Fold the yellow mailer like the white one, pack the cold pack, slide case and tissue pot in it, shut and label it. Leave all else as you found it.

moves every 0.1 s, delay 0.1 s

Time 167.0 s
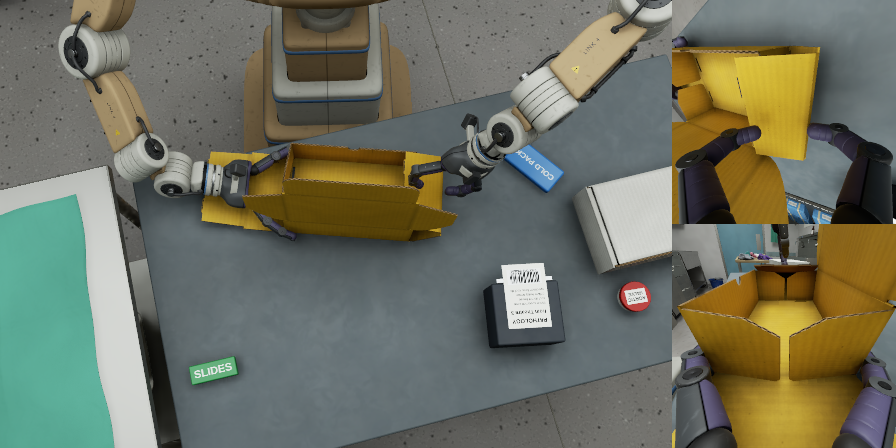C576 R476813346597524494493501400126t500413638i500589637e389767397 L538798342449585486586551494048t500532630i500468630e607720392

Rt500503502i500494503 L488517500501500515500
Rt500505503i500492505 L477509499501500500500
Rt500506503i500490505 L469501498499500486500
L470501498496499478500t500499501i500503500e459482468
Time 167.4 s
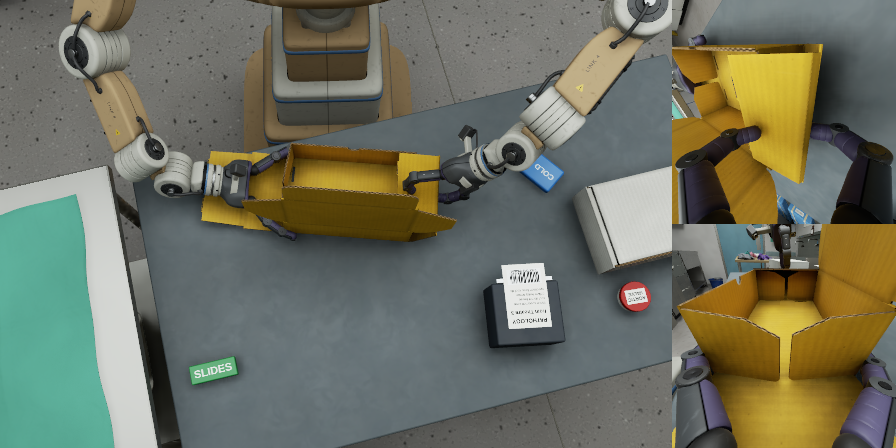C576 R475813346597524494493501400126t500414639i500589637e389767397 L532802341443581487582557495048t500533630i500468630e606725392

Rt500504502i500493504 L477505498494499475500t500496500i500506499
Rt500503502i500495503 L488510499493498476500i500507498
Rt500504502i500493504 L497513500492498479500t500496498
L501509501494499487500i500502500
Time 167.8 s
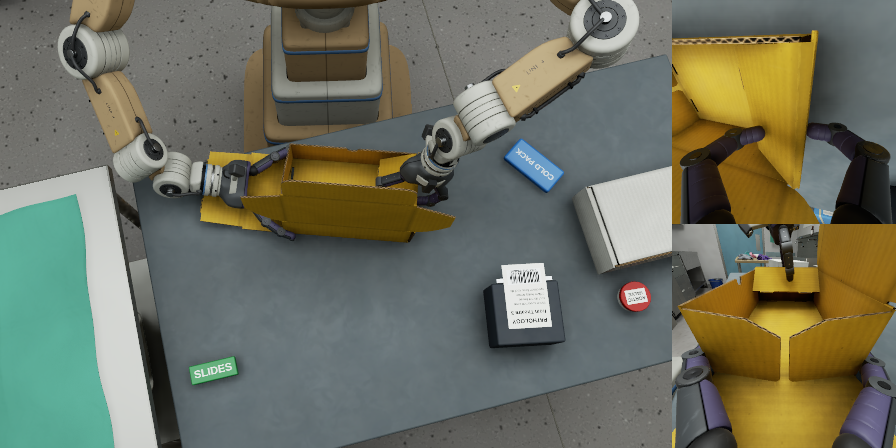C576 R475813346597523494493501400126t500414639i500588637e389767397 L524806339473594479596526493041t500531630i500473629e589719380

Rt500503502i500494504 L501502501t500496499i500502501
Ri500494503 L501500502t500498500i500501501
Li500500501
Rt500502501i500495503 Lt500499501
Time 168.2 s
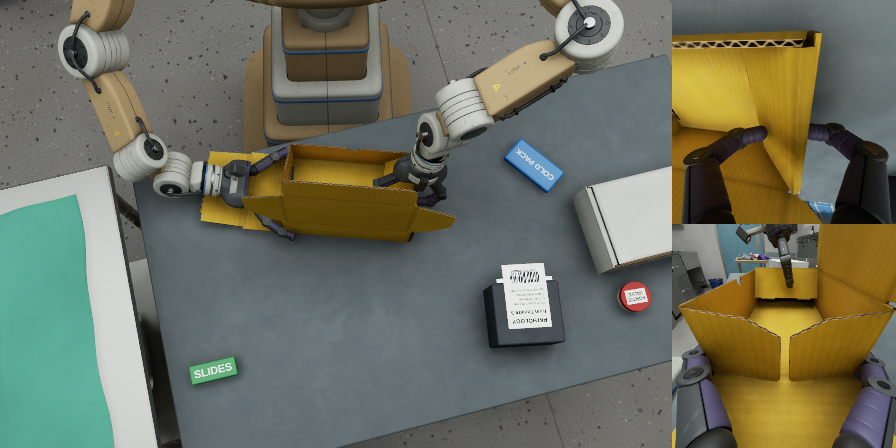C576 R475813346597523494493501400126t500414639i500588637e389767397 L525808339480595476598519493037t500529629i500475630e584719378

Rt500501501i500498502 L500500501500499499500i500501500
Ri500498501 L500502500500499497500t500494498i500508497
Rt500501500i500498501 L500504500499500494500t500490497i500513495
Rt500501500 L500507499499500491500
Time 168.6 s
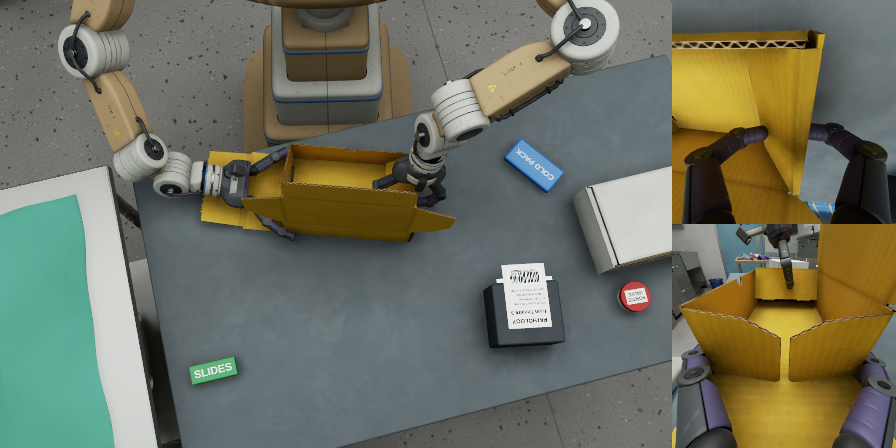C576 R475813346597523494493501400126t500413638i500589637e389767397 L525809339484596475599514493029t500526629i500480628e581719377

L500508499499500490500t500490497i500511496
Rt500502502i500495503 L501509500499500491500t500490497i500508498
Rt500506503i500491505 L501509500499500494500t500490498i500506500
L501509501500500496500t500490498i500506500
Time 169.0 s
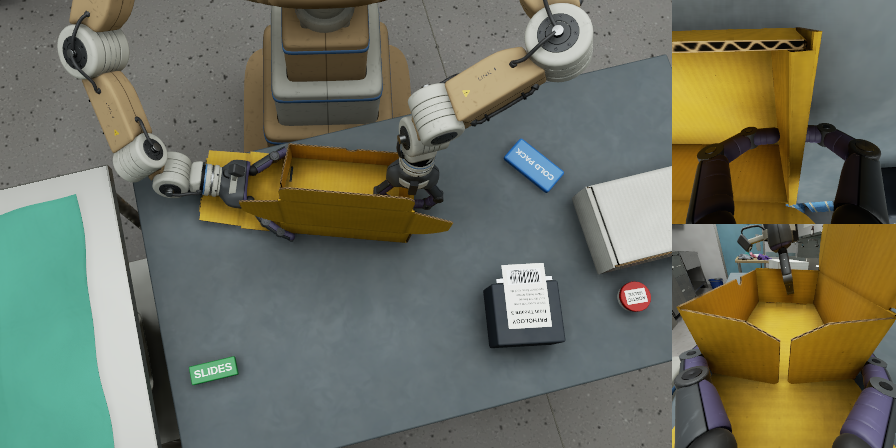C576 R475813346597523494493501400126t500412638i500590636e389767397 L526813338496597474600502493013t500519627i500489625e574719375

Rt500506503 L502509502t500489498i500507500
L502509502500500499500t500489497i500508498
L502507501500500499500t500489496i500509497
L502506501t500489496i500511496
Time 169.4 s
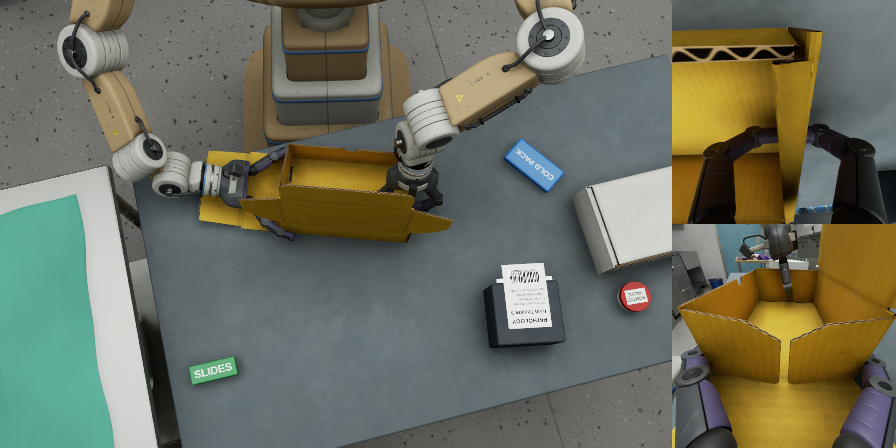C576 R475813346597523494493501400126t500414638i500589637e389767397 L528816338499597474600499493005t500514626i500492626e572721374

L503507501500500499500t500489496i500512495
L504507501500500499500
Li500513494
hold
Ri500491505
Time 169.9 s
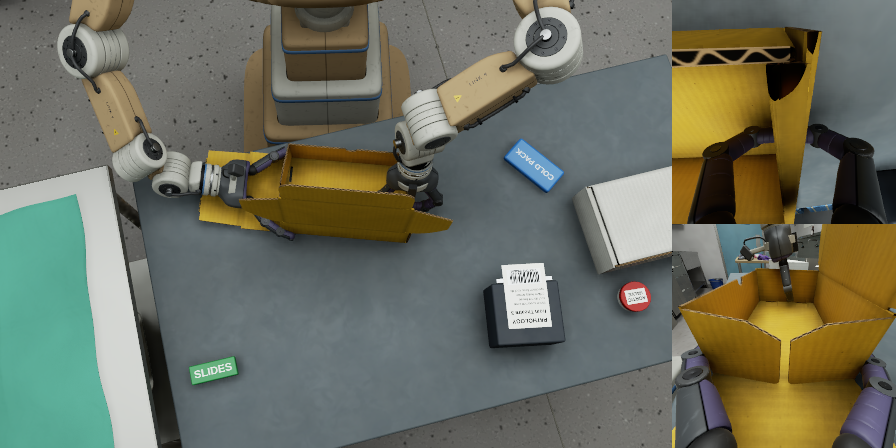C576 R475813346597523494493501400126t500414639i500588637e389767397 L528816338500597474600498493005t500512626i500491627e571722374

L504506501i500515493
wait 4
L505506501
hold
hold
hold
L503507502494500499500t500491497i500514493
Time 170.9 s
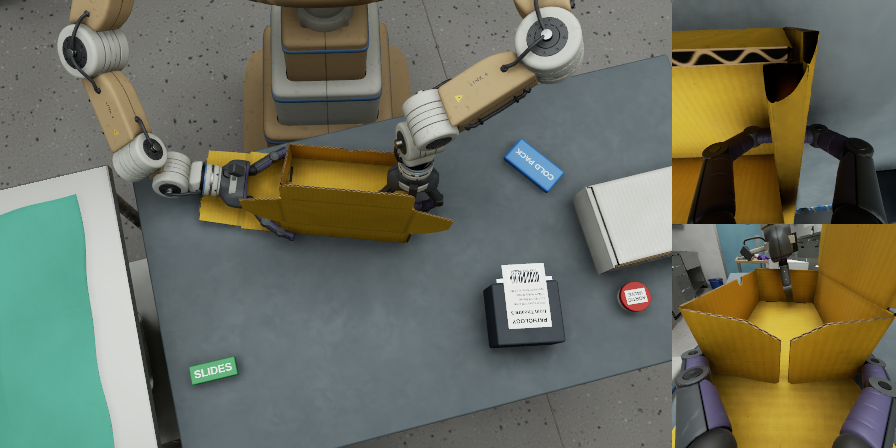C576 R475813346597523494493501400126t500414639i500588637e389767397 L528816338500597474600498493005t500512626i500490627e571722374

L503507503487500499500i500513494
Ri500492504 L502506504484500499500t500492498
L501506505483500499500i500512495e499508500
L501505505485501499500i500511495e498509500
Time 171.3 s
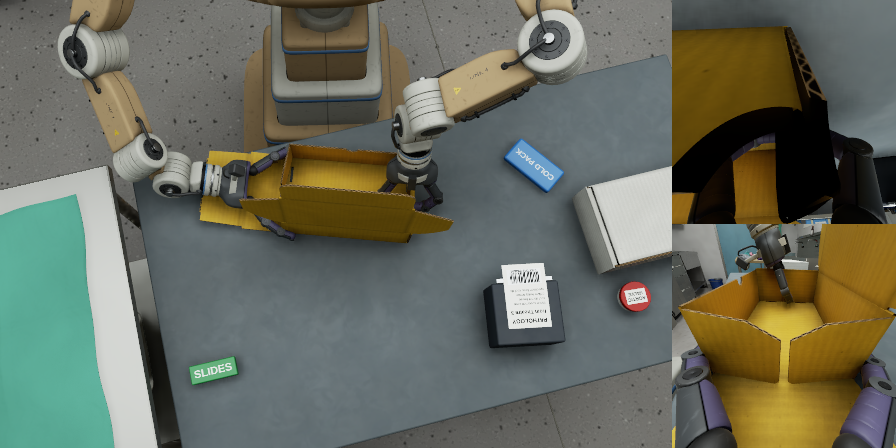C576 R475813346597523494493501400126t500414639i500588637e389767397 L528817338501589454600495493005t500512627i500491627e573724375

L501505505488501500500e498510501
L502505505492500500500t500492496e499510501
L502506505495501500500
Ri500492505 L502506504496501501500
